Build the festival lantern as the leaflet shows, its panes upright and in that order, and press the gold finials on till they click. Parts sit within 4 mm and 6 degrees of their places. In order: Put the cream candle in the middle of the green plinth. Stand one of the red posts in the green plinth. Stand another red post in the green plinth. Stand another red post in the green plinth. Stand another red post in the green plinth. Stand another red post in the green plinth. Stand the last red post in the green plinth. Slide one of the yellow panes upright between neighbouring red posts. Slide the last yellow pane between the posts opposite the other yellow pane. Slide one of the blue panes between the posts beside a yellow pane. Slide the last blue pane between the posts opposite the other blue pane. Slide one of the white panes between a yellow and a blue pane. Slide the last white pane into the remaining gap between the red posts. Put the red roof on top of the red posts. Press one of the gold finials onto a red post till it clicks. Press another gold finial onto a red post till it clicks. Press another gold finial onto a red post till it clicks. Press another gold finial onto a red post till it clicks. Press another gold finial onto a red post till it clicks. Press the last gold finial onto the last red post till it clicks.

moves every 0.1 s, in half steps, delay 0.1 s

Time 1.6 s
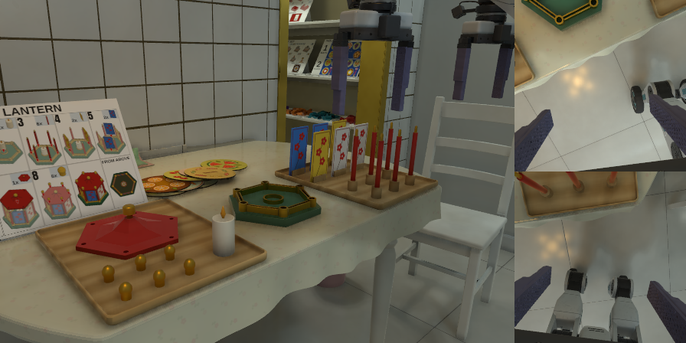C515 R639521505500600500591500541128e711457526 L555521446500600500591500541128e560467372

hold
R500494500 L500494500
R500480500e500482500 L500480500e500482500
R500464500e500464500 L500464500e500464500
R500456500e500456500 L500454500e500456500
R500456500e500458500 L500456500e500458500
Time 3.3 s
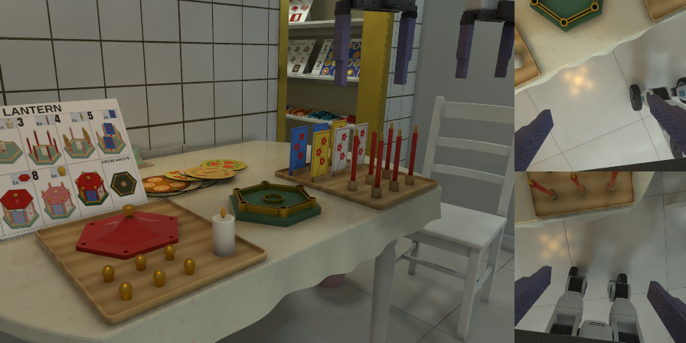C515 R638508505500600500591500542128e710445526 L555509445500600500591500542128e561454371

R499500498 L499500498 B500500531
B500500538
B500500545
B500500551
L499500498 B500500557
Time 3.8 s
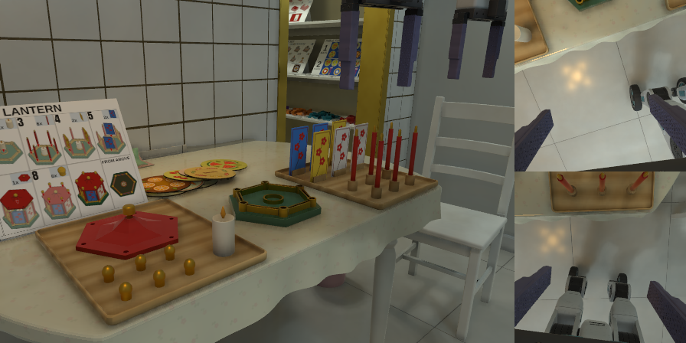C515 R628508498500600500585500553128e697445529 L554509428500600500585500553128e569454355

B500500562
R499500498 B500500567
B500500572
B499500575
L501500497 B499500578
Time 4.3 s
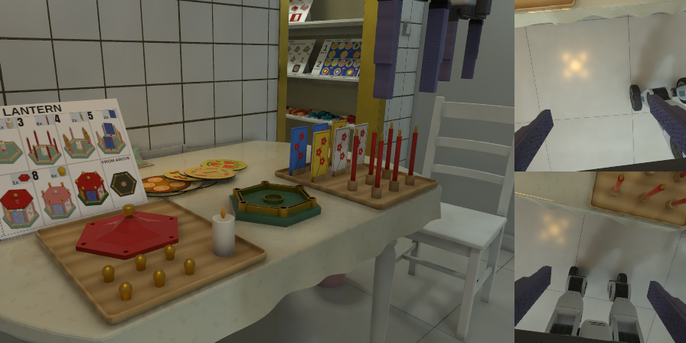C515 R611508482500600500569500572128e670445528 L556509396500600500569500572128e589454329

B500500580
B500500581
R498500501 B500500581
B500500581
B500500580
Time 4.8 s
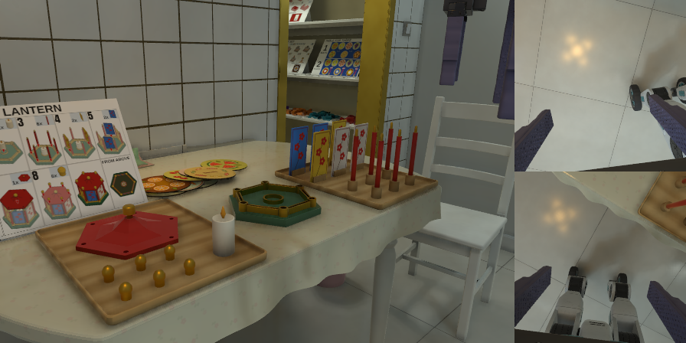C515 R597508457500600500544500590128e639445519 L571509358500600500544500590128e623454304

B500500578
B500500575
L500500500 B500500571
B500500567
B500500562
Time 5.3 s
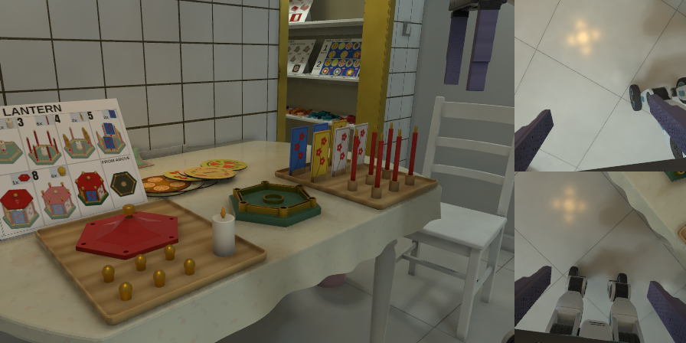C515 R591508430500600500516500599128e613445502 L595509328500600500516500599128e660454292

B500500557
B500500551
R501500502 B500500544
L498500501 B499500537
B499500530
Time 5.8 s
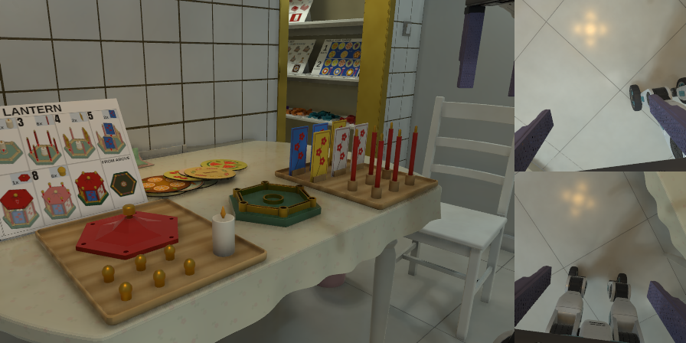C515 R592508410500600500495500600128e598445485 L617509311500600500495500600128e688454289

B500500522
B501500514
R499500503 L497500503 B501500507
R499500503 L499500503 B504500501
B513500498
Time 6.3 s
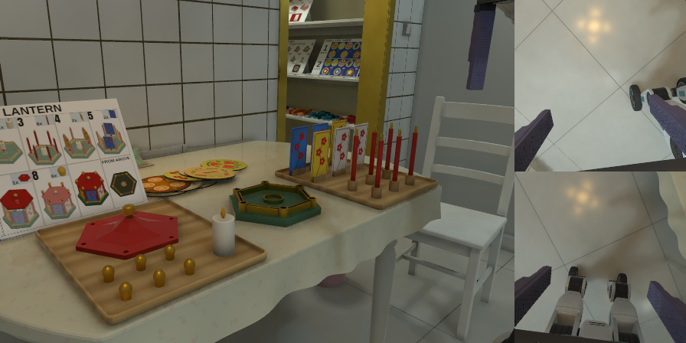C515 R593508404500600500487500599128e594445479 L625509307500600500487500599128e698455290

B526500497
B537500496
B547500495
B554500494
B559500494
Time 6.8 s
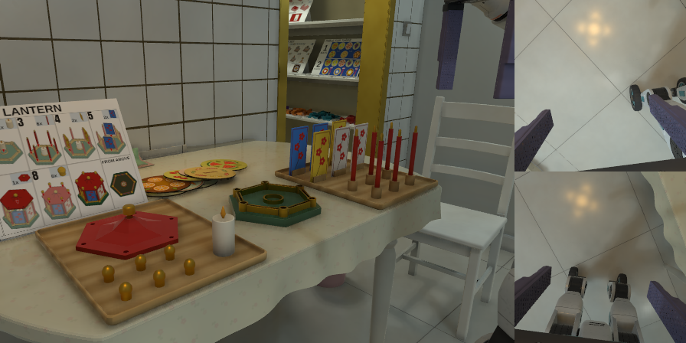C515 R577508403500600500489500599128e579445478 L608509306500600500488500599128e680454288

B562499494
B564499493
B563500493
B560500494
B555500494
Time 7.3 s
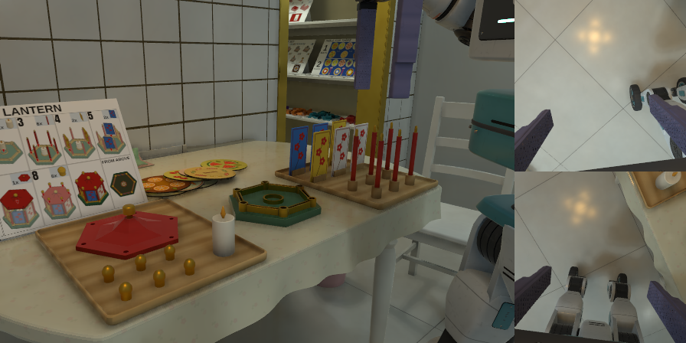C515 R542508402500600500491500600128e546445477 L571509304500600500491500600128e643454284

B548499495
B538499496
B528500497
B517500498
B506500498
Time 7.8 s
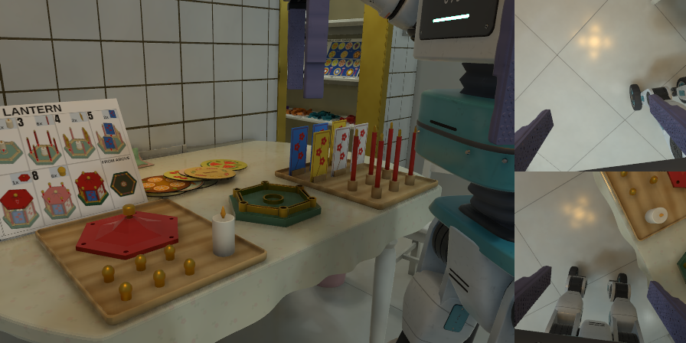C515 R518509402500600500493500600128e523445477 L544509303500600500493500600128e616455282

B501500494
B501500484
B503500473
L494502502 B504500463
B506500453
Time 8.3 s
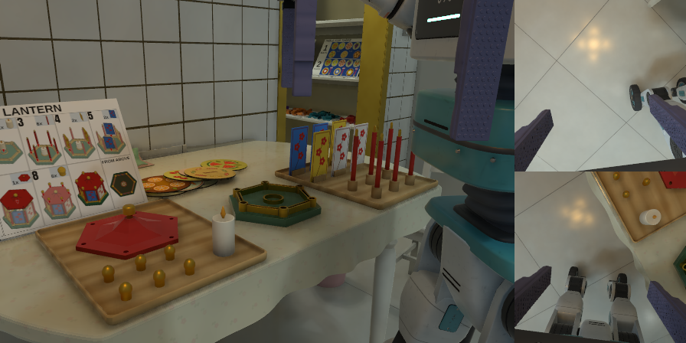C515 R515508406500600500498500600128e524445480 L538509306500600500497500600128e608454282

R501500502 B507500445
B507500438
L498500501 B507500432
B508499427
B508499424
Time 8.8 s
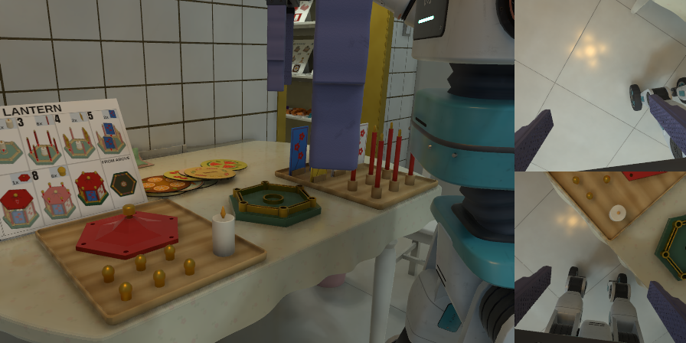C515 R512508426500600500519500598128e536445498 L511509324500600500519500598128e574455285

L499500503 B508499423
R501500502 B508500423
B508500424
B508500427
B508499431
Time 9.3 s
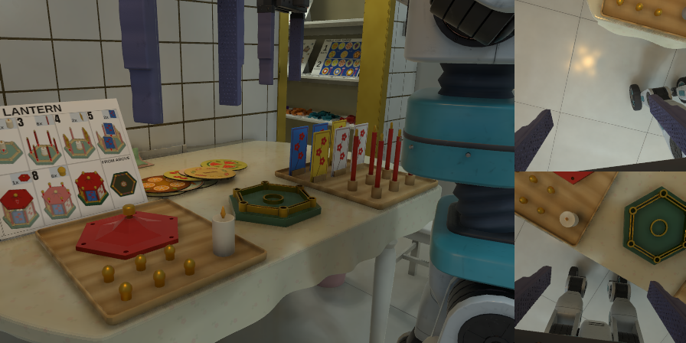C515 R515508455500600500547500588128e559445516 L484509357500600500547500588128e533455301

B507499437
B506500444
R499498498 B505500453
L501500497 B504500462
R499500498 B503500471
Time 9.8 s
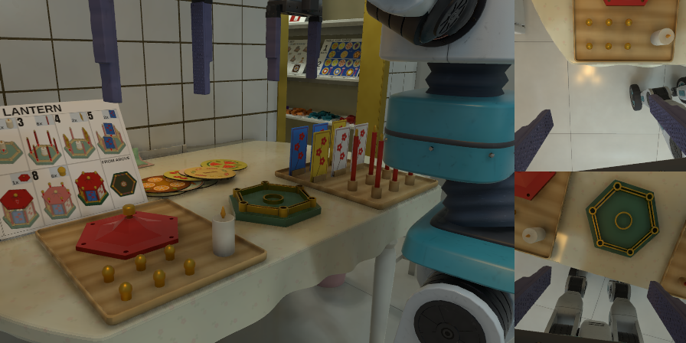C515 R523508477500600500567500574128e582445525 L470509389500600500567500574128e502455325

B502500481
L499500498
R499500498 L499500496
hold
hold
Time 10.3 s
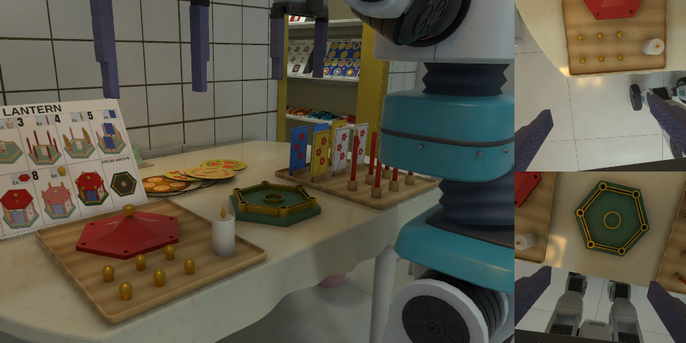C515 R525508480500600500571500571128e585445526 L468509395500600500570500571128e499455328

hold
hold
L500502500
L501506502501498497500
L505512507505496496500e493522498
L507520513507494495500e489534498
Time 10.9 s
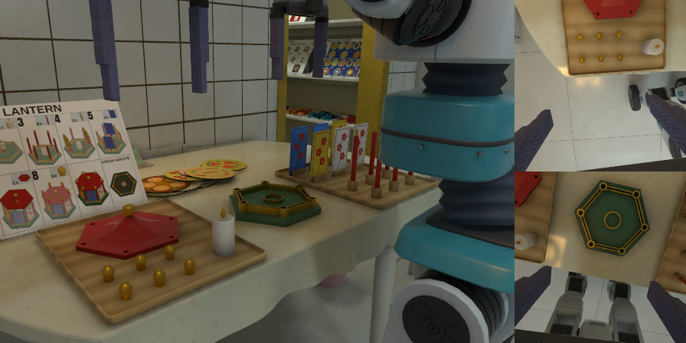C515 R525508480500600500571500571128e585445526 L468510396501600501570499572128e499455328

L508526516506492494500e485540499
L512530523507492491500e480544505
L516532533507494491500e476546511
L519534542507494489500e468554518
L522534550507496489500e466552523
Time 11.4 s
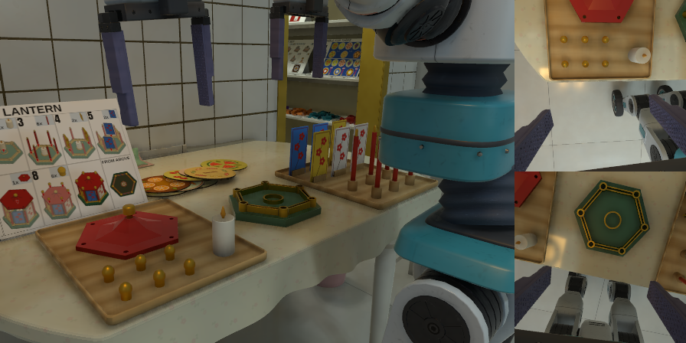C515 R525508480500600500571500571128e585445526 L472518402508599508564489576128e495466328

L524530557506500492500e463548532
L528526562504502492500e460546542
Re500500500 L529520564e458534549
L529516564499504498500e457520553
L530510566497506503500e455512565
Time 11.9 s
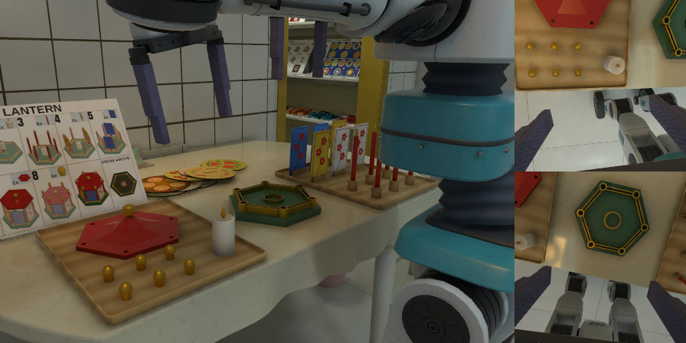C515 R525508480500600500571500571128e585445526 L478525418515598512563482575128e484479338

L529506558496508506500e461500565
L524504549494506508500e467490558
Re500500500 L519500542493506509500e473482556
Re500502500 L514498533493504511500e479478550
L511498526495504510500e486478539
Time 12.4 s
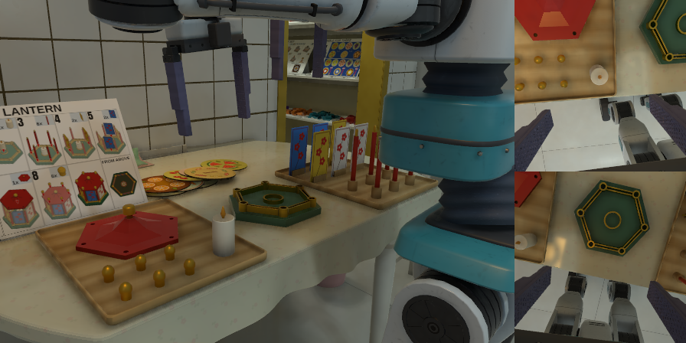C515 R525508480500600500571500571128e585445526 L485526433508600504569491572128e474478356

L509498518495504510500e489482536
L505498513497502510500e493484528
L501498510498500507500e496488518
L501498504499500503500e498492507
Le500496500
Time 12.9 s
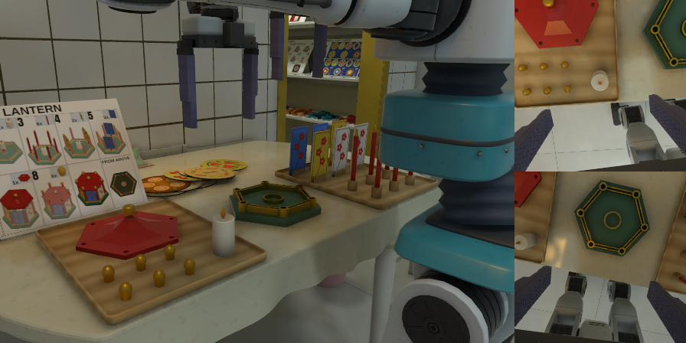C515 R525508480500600500571500571128e585445526 L486526437500600500570500571128e471473364

L500500500
hold
hold
R521512512500508500460 L500528500500500500460
R543524525500518500460 L500560500500500500460
R560532538500522500460 L500586500500502500460
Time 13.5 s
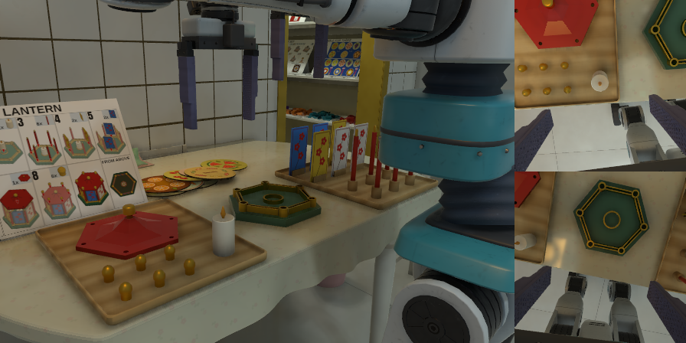C515 R527509481500600500572500569128e587445527 L486528437500600500570500571128e471474364

R573538546500526500500 L500600500
R579542549499528498460 L500606500501500502460
R581542550499528498460e582516541 L500600500501500502472
R581542550499526498465e587516535 L500578500
R580542548499526498500e589520530 L500554500
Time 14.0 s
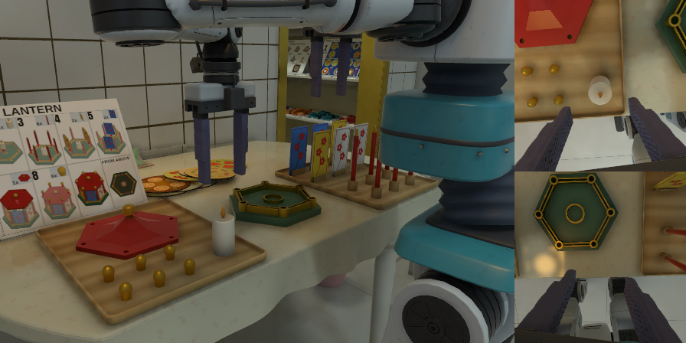C515 R546520494499600500587501549055e606449540 L486555437500600499571500570074e471483364

R579542549500528500500 L498528501
R580542548502528499500
R580542548501528497500
R579542549499528498500
R576542547499526498500
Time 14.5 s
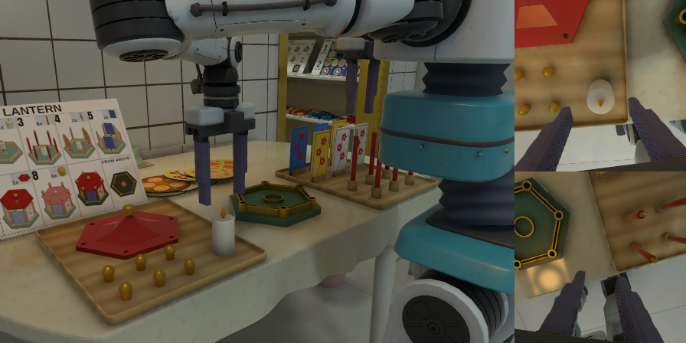C515 R569532507499600500597501525041e633457547 L486562437500600500571500570074e471485364

R572538542501526497500
R556530533501524497500e574524487
R538520525501520497500e551514488
R519510512 L500500500
hold
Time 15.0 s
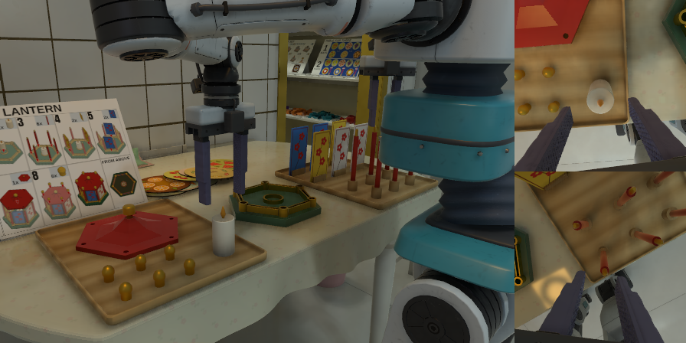C515 R585541518500600500600500501041e656466544 L486562437500600500571500570074e471485364

R501500502500500500500
hold
hold
L500518500
L500540500
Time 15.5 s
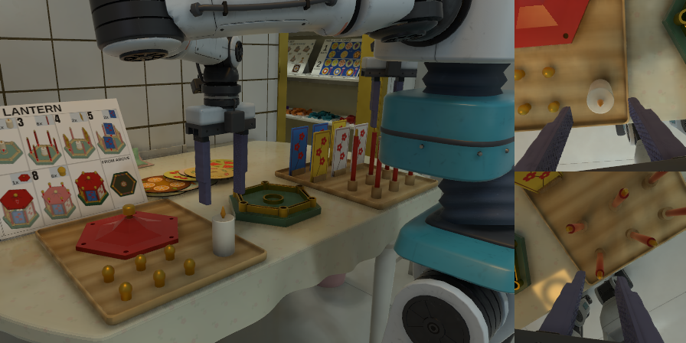C515 R586541518500600500600500500041e657467544 L486562437500600500571500570074e471485364

L500562500
L500572500e500518511
L500570500
L500560500
L502544499
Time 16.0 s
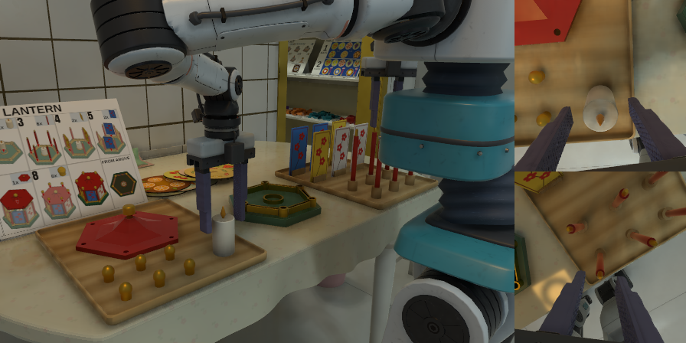C515 R586541518500600500600500500041e657467544 L486578437500600500571500570074e471490366

L500530500
L500516500
hold
hold
L500498500500500500460
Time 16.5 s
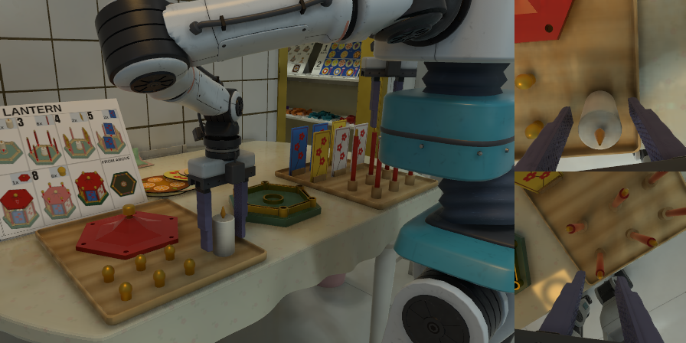C515 R586541518500600500600500500041e657467544 L487585437500600500571500570074e471493367

L500498500500500500460
L500500500500500500460
hold
L500500500500500500460
L500500500500500500460
L500500500500500500490
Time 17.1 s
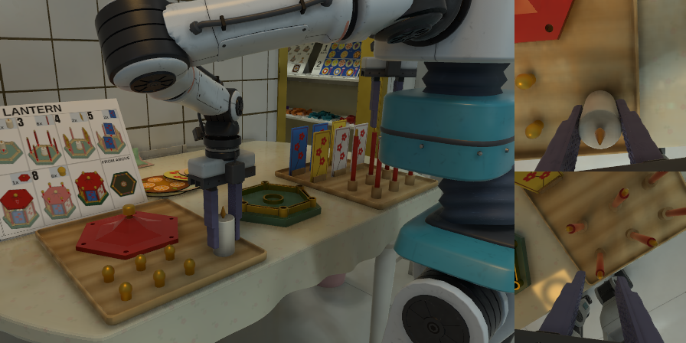C515 R586541518500600500600500500041e657467544 L487585437500600500571500570043e471493367

L500500500500500500490
L500498500500500500490
L500488500
L501476502
L500468500
L501466504
L509468518
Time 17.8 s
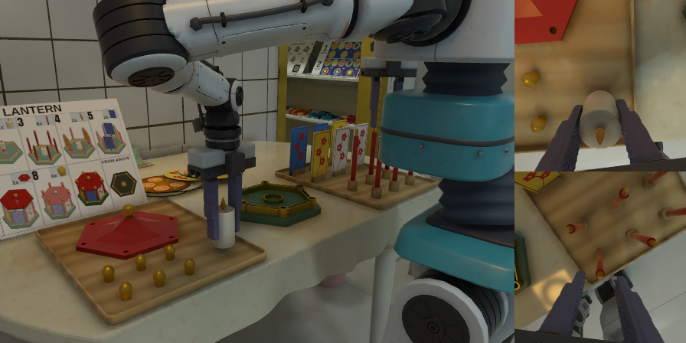C515 R586541518500600500600500500041e657467544 L487579437500600500571500570043e471491366

L518472538
R500500500 L530478566
L537484589e489508595
L543490597e495508608
L543494599e504508609
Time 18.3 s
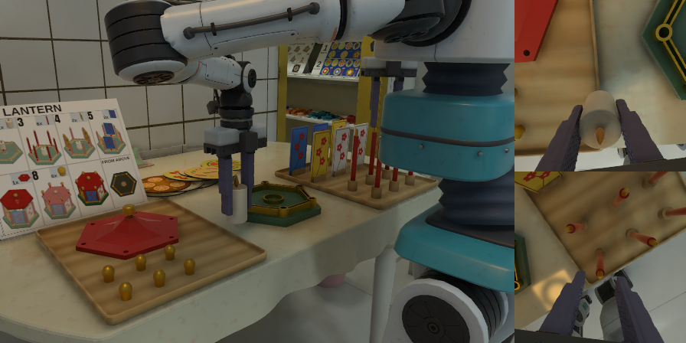C515 R586541518500600500600500500041e657467544 L494574453500600499571501570043e469492381

L543496599
L543496599
L545498599
L545500597
L542500595
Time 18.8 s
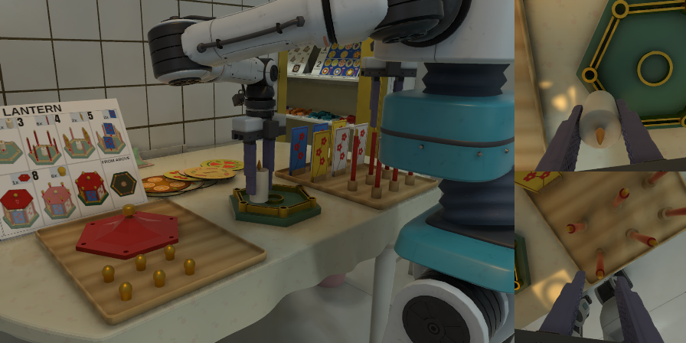C515 R586541518500600500600500500041e657467544 L506573481500600499571501570043e474495411

L540502590e546502583
L532502572e539498563
L522500550e527496539
L509500525e513500519
hold
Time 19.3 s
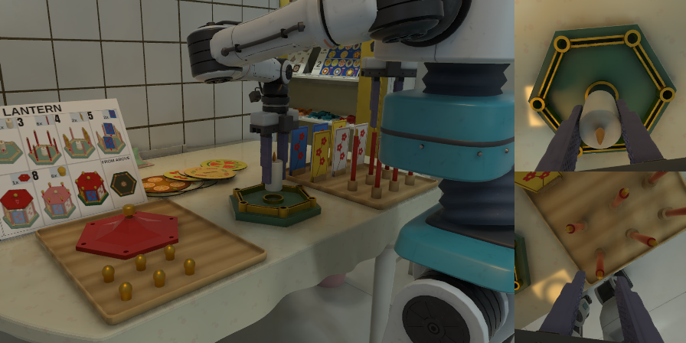C515 R586541518500600500600500500041e657467544 L514573500500600499571501570043e484496431

hold
L500500500
L500502500
L500514500
L500526500
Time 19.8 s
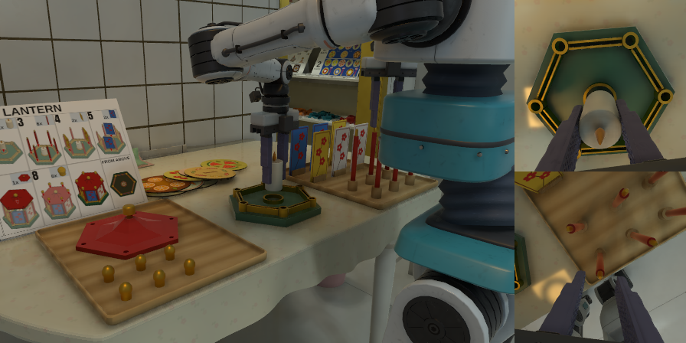C515 R586541518500600500600500500041e657467544 L514574500500600500571500570043e485496432

L500530500
L500526500
L500522500
L500518500
L500510500
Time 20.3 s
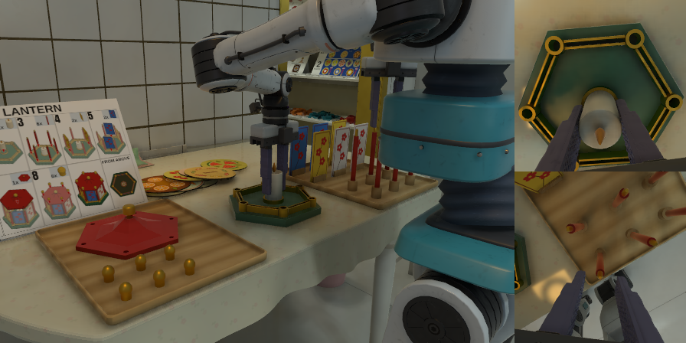C515 R586541518500600500600500500041e657467544 L514581500500600500571500571043e486500432

hold
hold
R500522500
R500548500
R500570500
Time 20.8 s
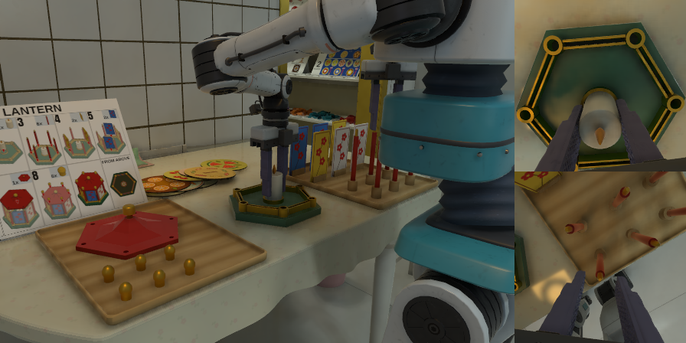C515 R586545518500600500600500500041e656468544 L514582500500600500571500570043e486500432

R500582500e486524507
R500582500e484518508
R500572500
R500554500
R500536500
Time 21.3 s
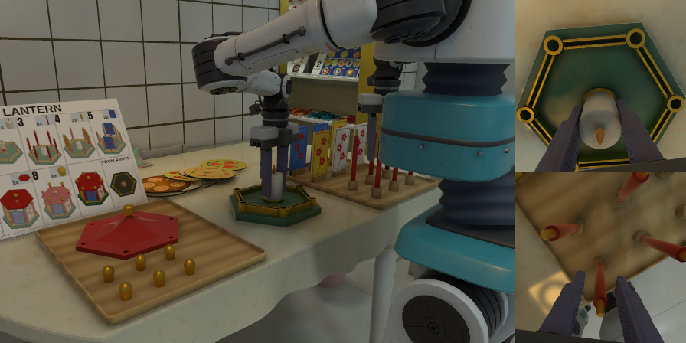C515 R586565518500600500600500500041e652474546 L514582500500600500571500570043e486500432

R500518500
hold
hold
R500498500502500499460 L500502500500500500531
hold
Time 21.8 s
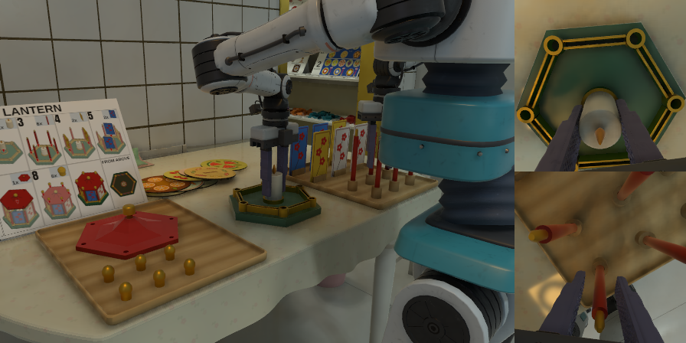C515 R586569518500600500600500500041e651476546 L514582500500600500571500570043e486500432

R500500500500500500500
R500500500
hold
hold
R500496500 L500494500
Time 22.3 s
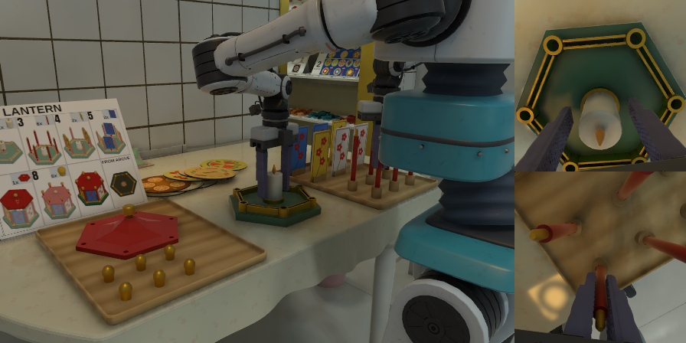C515 R586569518500600500600500500013e651476546 L514582500500600500571500570074e486500432

R500480500 L500474500
R500460500 L500450500
R500452500 L500428500
R497452497 L500416500
R480460492 L500424500e490456501
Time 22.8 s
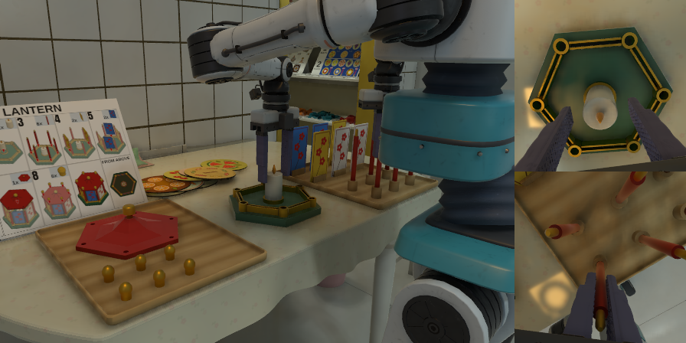C515 R586560518500600500600500500013e653473546 L514569500500600500571500570074e485496432

R457468486 L497442499499500498482
R433474477 L480464490
R417478470e396470513 L461484480
R412478467 L437498465
R410478468 L418506454
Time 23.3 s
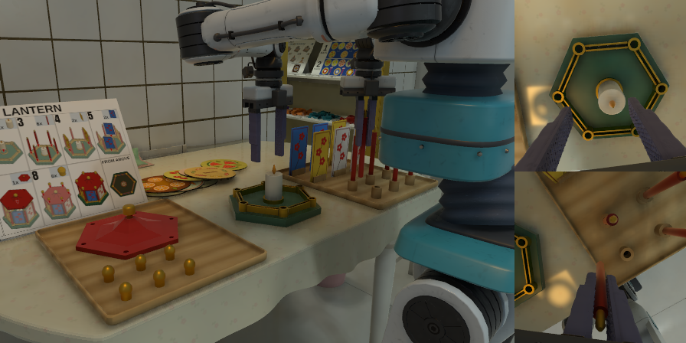C515 R570552512501600500600499500013e636467548 L508558497501600500571499570063e481489428

R410482468 L409510451
R410482468 L406512450
R412482467 L408514450e475494441
R412484467 L408514450
R410484468 L408514450
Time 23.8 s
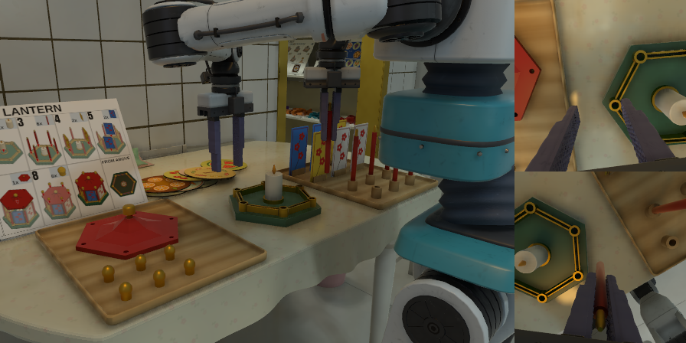C515 R546547503501600500600499500013e608464545 L483561483501600500571499570056e472489411

R410484468 L409516451
R410486468 L409516451
R410488468e427496454 L408516450
R410492468e429498449 L408516450
R410496468 L409516451
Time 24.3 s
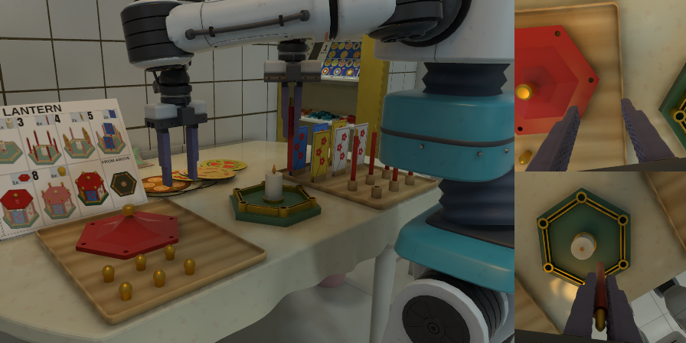C515 R521543494501600500600499500013e586464534 L458565469501600500571499570056e469489396

R410508468 L411516453499498503500
R413520469 L416514455e498496484
R426536475 L434512464
R443552482 L453508476
R464554489 L477504489
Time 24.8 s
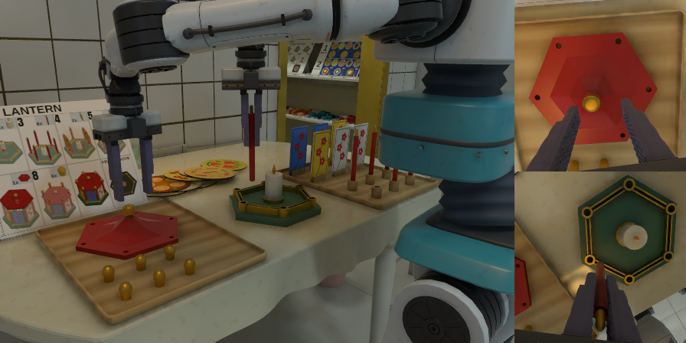C515 R499549485501600500600499500013e567469516 L436569457501600500570500571056e468490391

R482546498
R494528502
hold
hold
hold
R502508499
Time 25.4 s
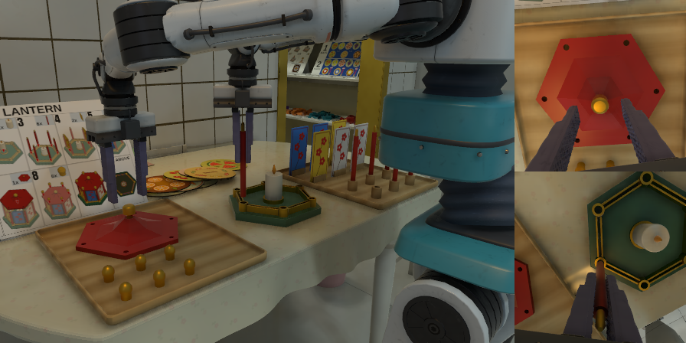C515 R495557484500600500600500500013e563475511 L435569456500600500570500571056e468490391

R501518497
R501522497
R500522500
R500522500
R500522500
